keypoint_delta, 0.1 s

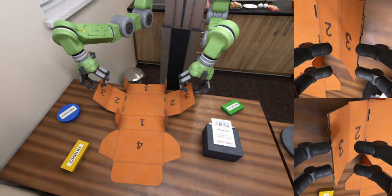R -246 474 488, 24 97 -9, 97 -25 -6, 29, tips 18 -23 130, 18 22 130, -18 23 130, -18 -24 130. L 173 474 440, -26 97 -5, 96 25 -9, 29, tips 19 23 130, 18 -22 130, -18 -22 131, -18 26 130. Base. Camera 597, -3 76 65, 100 4 0

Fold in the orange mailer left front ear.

R498477500486501502496503500t500500499i500500500m500500500r500501500 L502477501514500498505502499t500500500i500498500m500500500r500498500 B500500500
